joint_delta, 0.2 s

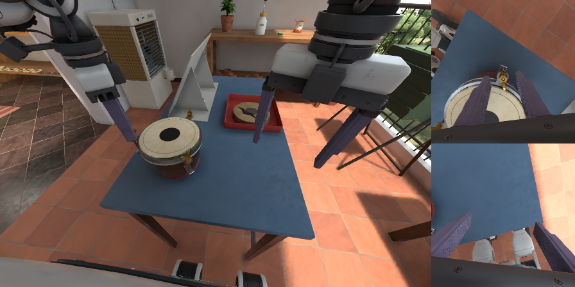R joints 148 26 -121 108 -41 78 86, 363 -103 191, 0 0 -100, -41 -91 0, 110. L joints 130 57 -112 108 -66 96 -1, 408 285 151, 0 0 -100, 75 66 0, 45. Torso joints 214. Base. Head 8 46. Camera 150 11 404, 69 10 -72, 14 -99 0

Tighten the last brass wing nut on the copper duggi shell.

L499500501500500500497464 B500500500
